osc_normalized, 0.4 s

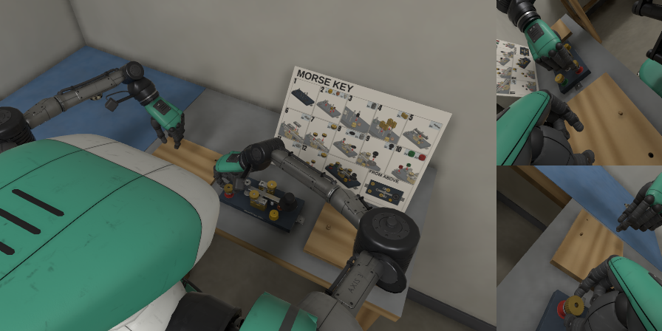R 463 86 52, 0 0 -100, 6 100 0, 13, tips 16 27 124, 15 66 125, 6 45 69, -10 41 62, -22 41 56. L 502 301 93, 0 0 -100, 6 100 0, 15, tips 15 -25 124, 15 -68 126, 6 -43 74, -10 -40 66, -21 -39 59. Base. Camera -45 -220 849, 58 28 -77, 44 -90 1

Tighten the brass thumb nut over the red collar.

[0.000, 0.001, -0.002, 0.000, 0.000, 0.000, 0.78, -0.110, 0.031, 0.001, 0.092, -0.030, 0.001, 0.000, 0.000, 0.006, 0.000, 0.000, 0.000, 0.000, 0.000, 0.000, 0.000, 0.000, 0.000, 0.000, 0.000, 0.000, 0.68, 0.000, 0.000, 0.000, 0.000, 0.000, 0.000, 0.000, 0.000, 0.000, 0.000, 0.000, 0.000, 0.000, 0.000, 0.000, 0.000, 0.000, 0.000]
